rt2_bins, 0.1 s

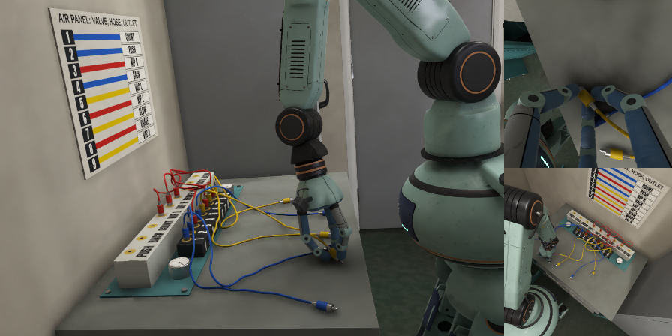R 267 187 869, -19 20 -96, 66 -70 -27, 16, tips 0 -22 147, 11 7 147, -12 7 147. Base. Camera 253 1000 1271, 18 -95 -26, -98 -16 -11

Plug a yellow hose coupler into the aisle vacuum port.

0 128 128 133 128 128 128 255 128 129 128 127 128 128 128 128 128 128 128 128
